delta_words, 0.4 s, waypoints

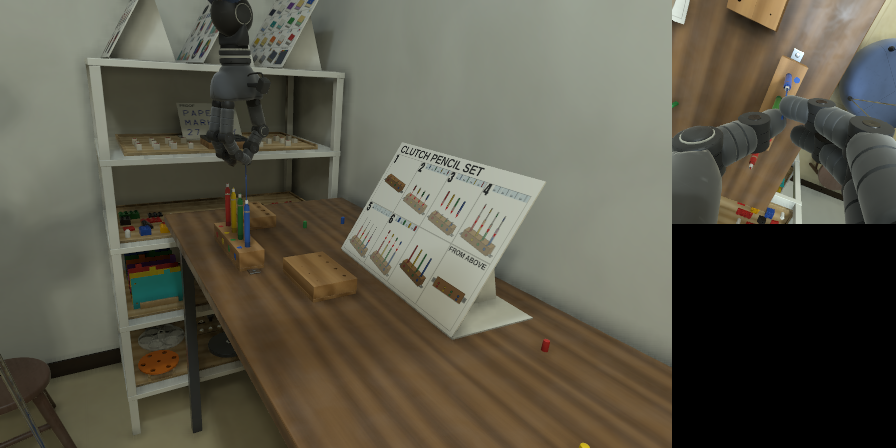R -184 168 909, 5 100 4, -65 6 -75, 0, tips 0 -9 175, 15 5 174, -15 17 178. Base. Camera 412, 2 32 95, 100 -5 0

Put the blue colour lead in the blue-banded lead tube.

R right 1 down 55 tipaway 0t500502500i500498499m500500500 B500500500
